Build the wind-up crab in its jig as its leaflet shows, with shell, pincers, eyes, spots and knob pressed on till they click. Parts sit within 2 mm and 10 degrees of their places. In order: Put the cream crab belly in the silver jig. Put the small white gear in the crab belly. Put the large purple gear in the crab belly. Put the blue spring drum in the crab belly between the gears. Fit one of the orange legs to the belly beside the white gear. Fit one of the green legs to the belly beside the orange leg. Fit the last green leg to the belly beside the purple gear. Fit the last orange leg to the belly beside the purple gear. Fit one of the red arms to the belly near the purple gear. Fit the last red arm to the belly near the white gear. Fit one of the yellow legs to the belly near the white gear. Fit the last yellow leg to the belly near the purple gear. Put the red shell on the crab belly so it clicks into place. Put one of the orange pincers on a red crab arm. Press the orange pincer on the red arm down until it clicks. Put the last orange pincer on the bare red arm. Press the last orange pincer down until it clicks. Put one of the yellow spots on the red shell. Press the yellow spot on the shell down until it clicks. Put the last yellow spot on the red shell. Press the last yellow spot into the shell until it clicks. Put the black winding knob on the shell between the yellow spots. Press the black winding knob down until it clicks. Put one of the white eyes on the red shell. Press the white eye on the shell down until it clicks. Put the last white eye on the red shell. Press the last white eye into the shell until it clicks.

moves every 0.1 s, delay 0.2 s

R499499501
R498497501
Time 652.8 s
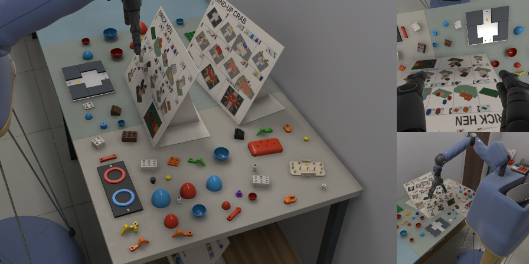C542 R449744637499600500481499598152t500408677i515590678m485590678e475623537

R498492501e501494500
R498485501e501487500
R499479501e501482500
R498475501e500479499
R499474501e500479499
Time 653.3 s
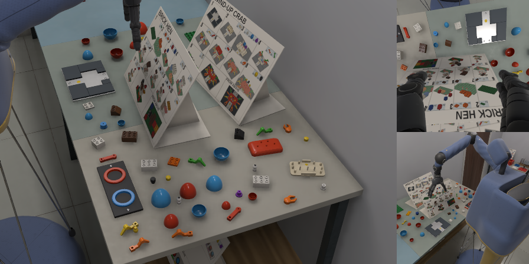C542 R449739637499600501481499598152t500408677i515590678m485590678e475620536

R499476500e500480499
R499480500e501482500
R499480501e501482500
R499479501e501482500
R498479501e501482500
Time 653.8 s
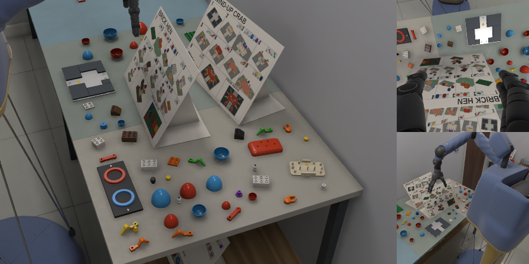C542 R449726637499600501481499598152t500408677i515590678m485590678e475608536

R498479501e501481500
R499478501e501481500
R499480501e501482500
R498485501e502485501
R498492501e502492501
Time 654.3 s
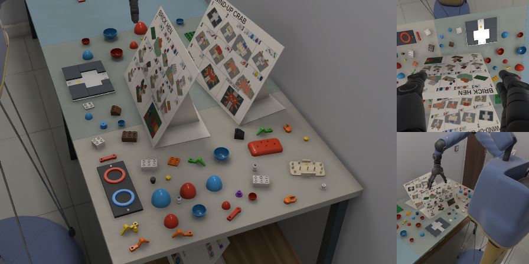C542 R449714637499600501481499598152t500408677i515590678m485590678e475596536

hold
hold
hold
hold
hold
B500499504
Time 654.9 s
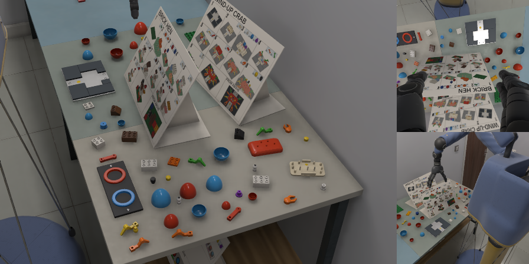C542 R449712637499600501481499598152t500408677i515590678m485590678e475592537

B499498513
B498496525
B498494537
B498492549
B497490558
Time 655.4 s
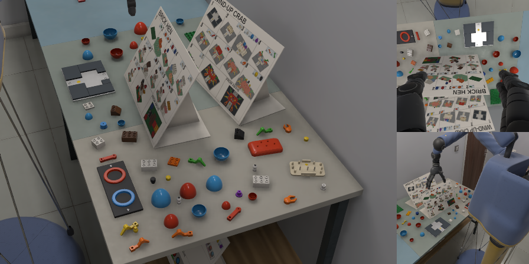C542 R445712643499600501476499597152t500408677i515590678m485590678e476592542

B496488566
B496488571
B496488572
B496487574
B496488571
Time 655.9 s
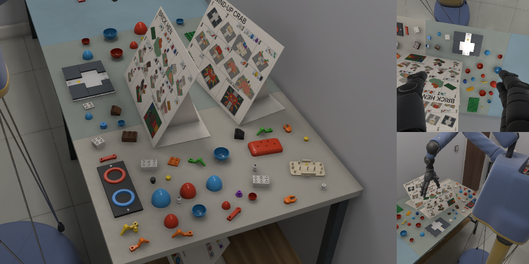C542 R421712664499600500453499588152t500408677i515590678m485590678e476592572

B497489568
B497490561
B497491553
B498493541
B498495529
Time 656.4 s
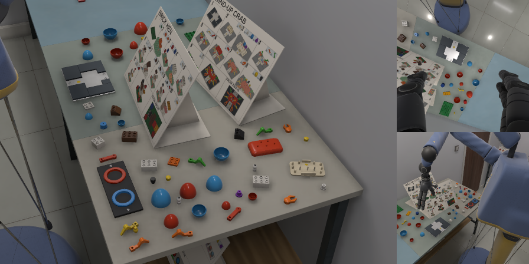C542 R390712680499600500431500572152t500408677i515590678m485590678e466592610

B499497517
hold
hold
R498498500t500502500i500498500m500498500 B500500500
R498496500t500511500i500489500m500489500
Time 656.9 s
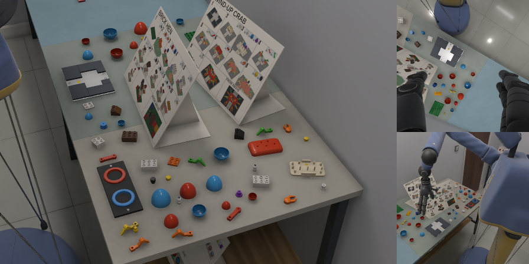C542 R383712682499600500427499568152t500408677i515590678m485590678e463592617

R500494499t500512500i500488500m500488500
R502493497t500510499i500490499m500490499
R508494493t500508499i500490499m500490499
R515497489500499500500t500506500i500489500m500489500
R525501483500497500500t500506500i500488500m500488500
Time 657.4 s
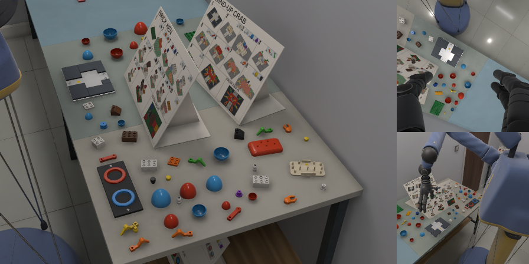C542 R384709681499600500426499568132t500422677i515576678m485576678e464590616

R533505477500496500500t500507500i500488500m500488500e527501473
R541508472500494500500t500507500i500488500m500488500e531502466
R546509468500491499500t500508500i500488500m500488500e535505461
R549509466499488499500t500508500i500495500m500495500e537506456
R551510466499485500500t500509500i500495500m500495500e534505453
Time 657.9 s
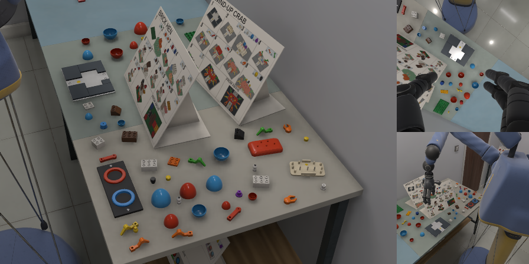C542 R403712669499600501421499561102t500433677i515558678m485558678e477590602

R553510466499483500500t500509500e533506450
R552508467500483499500t500499500i500499500m500499500e530506449
R552507467500482499500t500505500i500493500m500493500e527506447
R554506467499482499500t500502500i500499500m500499500e524507446
R553505468499482499500t500504500e521508447
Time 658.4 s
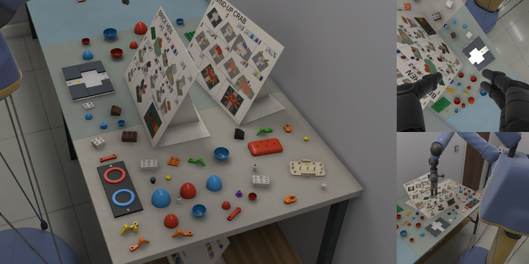C542 R433718650499600501406498534087t500442677i515552678m485552678e496593574

R554503469500482499500t500504500i500499500m500499500e518507445
R555502469500482499500t500513499i500491499m500491499e516507444
R555501469500482499500t500502500i500499500m500499500e513509445
R556501470501481499500i500504500m500504500e511511444
R555501471501481500500e509512445
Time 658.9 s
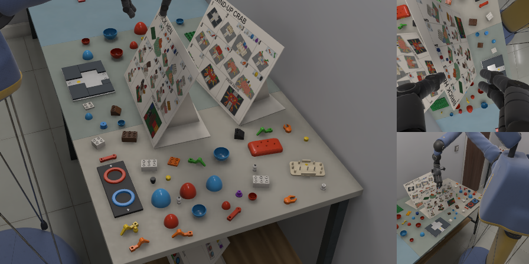C542 R464721632498600501400498499070t500452676i515545678m485545678e507597543

R555501471502481500500i500503500m500503500e506513447
R556503471502481499500e504514449
R555505470502482498500e502514454
R554508470502482498500e501515458
R553512470501482497500e500514466
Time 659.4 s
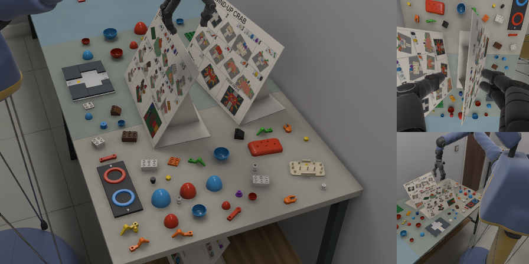C542 R496723615497600504407498463079t500448677i515550678m485550678e511603512

R551516469499482497500e501516474
R549521469498482497500e501515480
R546526468498482498500e501514486
R544529468497482498500e502515489
R542532467498482498500e502515490
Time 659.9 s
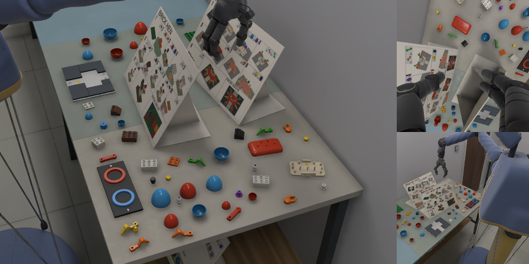C542 R528735596497600503428500430079t500448677i515550678m485550678e512612492

R540534467499482498500
R538535467499482498500
R538537466499482498500
R536538467500482498500e503517497
R536538467501483499500e503516499
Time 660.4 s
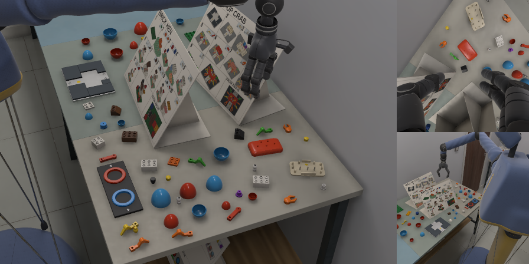C542 R549753578498600500454499411079t500448677i515550678m485550678e512620487

R536538466501484499500e503517499
R535537465500486498500e504518503
R533535467500488498500e504520503
R530532471501491499500e504530499
R527528474501494499500e503536495
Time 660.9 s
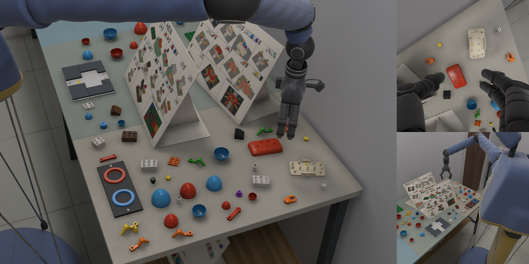C542 R570775559498600499483499401079t500448677i515550678m485550678e514628486

R522524478500496498500e502535495
R517520483e502531497
R511514489e502523500
R506509493500500499500e501518503
R502505497e501513503
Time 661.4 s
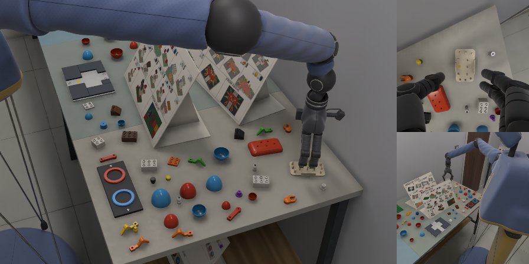C542 R584790546499600500492500400079t500448677i515550678m485550678e515644483

R501501499e502508503
Re502506504
hold
R498499500
hold
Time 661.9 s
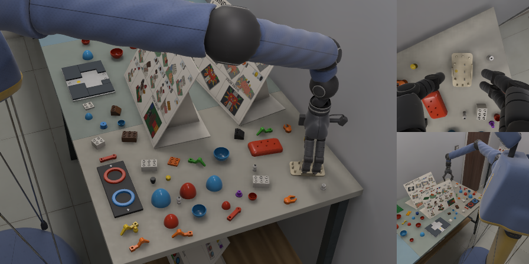C542 R585793544499600500492500400079t500448677i515550678m485550678e514649482

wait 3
R498497500
R497496500
R497496500
hold
hold
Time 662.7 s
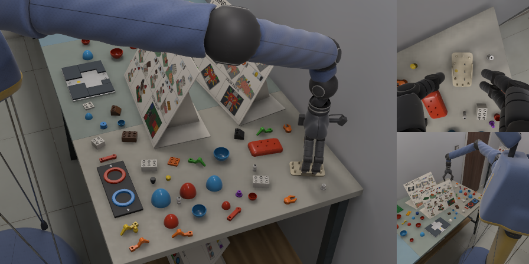C542 R585792544499600500492500400079t500448677i515550678m485550678e514649482

R499501500500499500500
R499504500e502510506
R499508500500498500500e502516505
R499512500
R499512500500498500500
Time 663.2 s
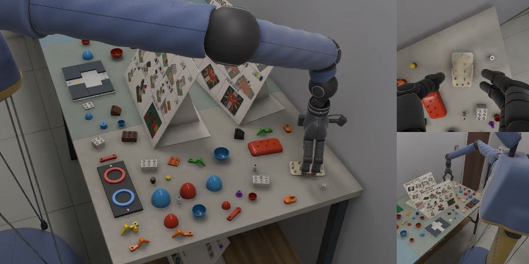C542 R585793544499600500493500400079t500448677i515550678m485550678e514650482

R499510500
R499508500
R498504500
hold
hold
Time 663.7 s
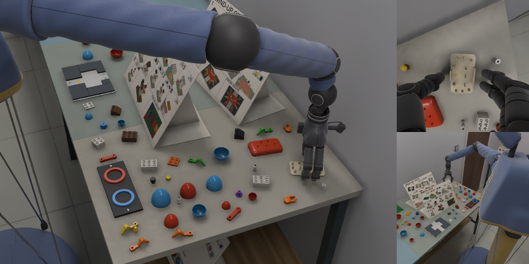C542 R585801544499600499496499400079t500448677i515550678m485550678e515654484

R499498500
hold
hold
R499499500t500504500i500496500m500496500
R500499500t500505500i500495500m500495500
Rt500505500i500495500m500495500
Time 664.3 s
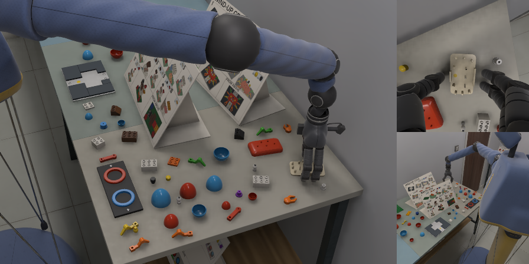C542 R585801544499600500496500400079t500448677i515550678m485550678e515655484

Rt500505500i500495500m500495500
Rt500505500i500495500m500495500
Rt500505500i500495500m500495500
Rt500505500i500495500m500495500
Rt500505500i500495500m500495500
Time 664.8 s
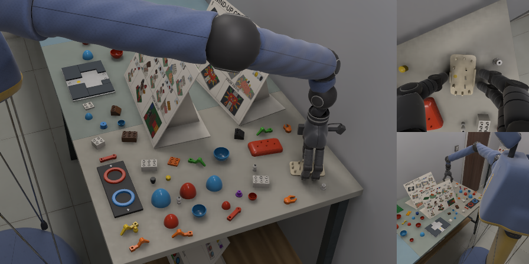C542 R586801544499600500496500400064t500456677i515542678m485542678e515655485

Rt500505500i500495500m500495500
Rt500501500i500495500m500500501
Rt500504499i500498500m500498500
Rt500510498i500494499m500493499
Rt500516496i500490498m500488497
Rt500516496i500489497m500488497
Rt500516496i500487497m500487497
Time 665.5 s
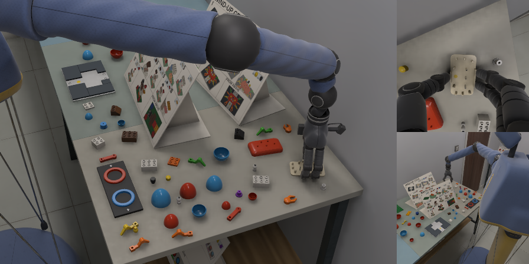C542 R586801544499600500496500400054t500462677i515538678m485538678e515655485

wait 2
R498496500
R498494500
R497489500
R494484500
R486476500500499500500
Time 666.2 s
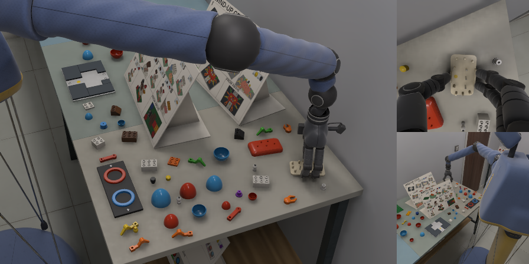C542 R586800544499600500496500400053t500462676i515537678m485537678e515654484

R478470500500497500500
R467467501500495500500
R457466502500493500500
R449469502500490501500
R443471502500487501500e487493471
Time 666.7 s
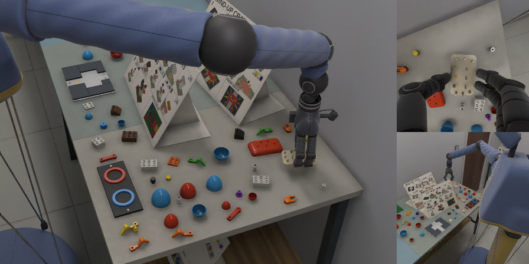C542 R576788545500600500500500400053t500462676i515537678m485537678e511649473

R441474503500485501500e488495474
R439476502500484501500
R437477502501483501500
R437478502503482501500
R438478502504482501500
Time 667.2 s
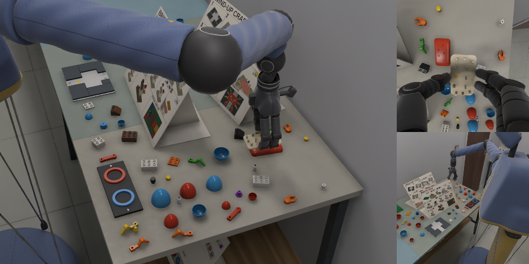C542 R545772546501600501525500403053t500462676i515537678m485537678e503646454

R437478502504482501500
R437478503504482501500
R438478504505482501500
R438480507505482502500
R438482511504482502500
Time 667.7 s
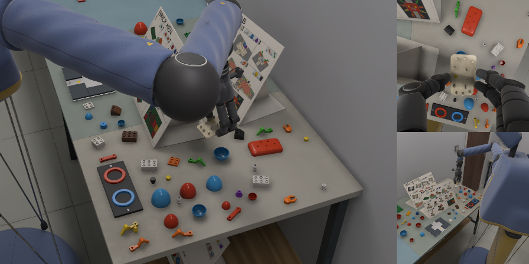C542 R511760548501600508556506418053t500462676i515537678m485537678e493650438

R440487517503482502500
R441491523501482503500
R447497529500483502500
R453502533499484502500
R467503525499489502500e522482542
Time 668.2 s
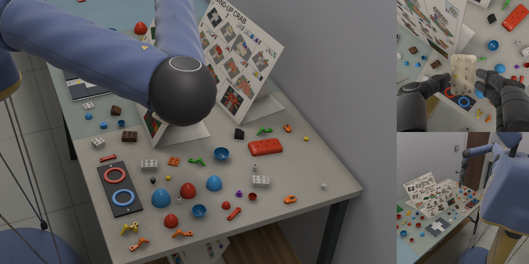C542 R475752557496599514582512445053t500462676i515537678m485537678e498648445

R482501514500494501500e510485522
R489499507500496500500e505491511
R491500505e504496507
R493501505500498501500
R494500506500497501500
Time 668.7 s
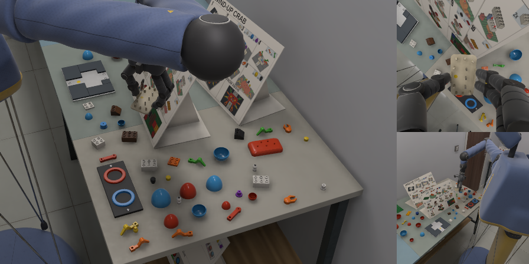C542 R463753566493599512590511457053t500462676i515537678m485537678e506642460

R494501506500498500500
R494500506500498499500
R493500505499498500500
R493500505499498500500
R493501507500498500500
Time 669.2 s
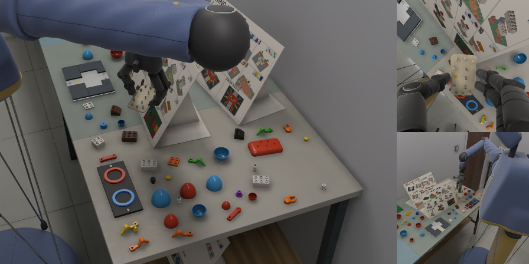C542 R461754569493599511591511461053t500462676i515537678m485537678e508640466

R491501509500497500500e504483516
R493501507e503467520
R495499505500498499500e501461518
R494499505500498500500e499465520
R493500505500498500500e499470520
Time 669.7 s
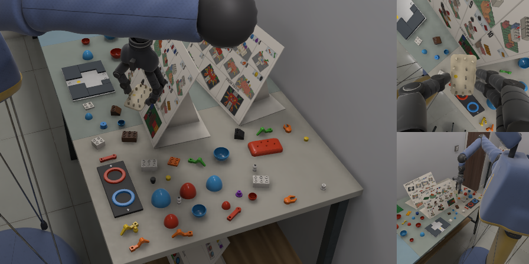C542 R457755573492599510593511465053t500462676i515537678m485537678e512632477

R495500505500498500500e498470521
R490502511499495499500e502481535
R482506522498492498500e510503548
R478508529498490498500e512520553
R477509532498488498500e511528553
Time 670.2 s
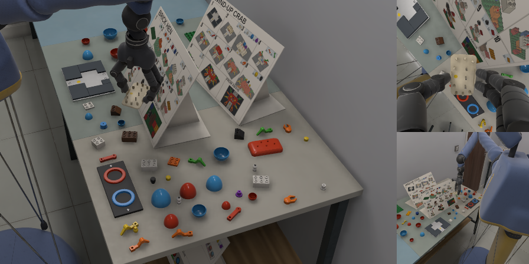C542 R454756577493599508595510470053t500462676i515537678m485537678e513614495

R476511532499488498500e508533552
R475511533499488498500e505538553
R475511535499488497500e502540555
R474512539499487497500e497533561
R473512541499486498500e490520565
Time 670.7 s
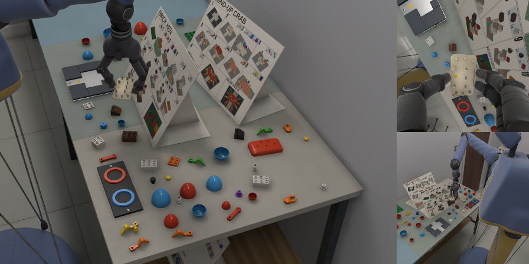C542 R442763594495600503600505491053t500462676i515537678m485537678e518627529

R472513544499485498500e485511567
R470514547500485498500e481511566
R469515548500486499500e478511562
R469516550501488499500
R469517552501490499500
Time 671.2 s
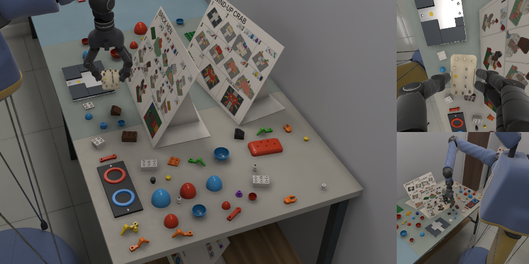C542 R427771618499600499598501519053t500462676i515537678m485537678e511638569

R469519551501493500500
R471520547501496500500
R475521541501498500500e476519536
R480520533
R484520524
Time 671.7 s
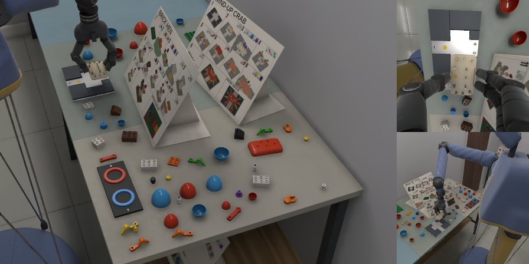C542 R411782646500600499594500535053t500462676i515537678m485537678e495648601

R490517516
R494513509
R497508504
R498504501
R499501500
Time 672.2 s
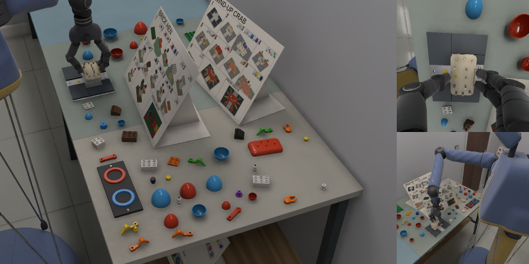C542 R404792659500600499593500536053t500462676i515537678m485537678e486656612

R499500500
hold
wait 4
R499499500500499500500
hold
hold
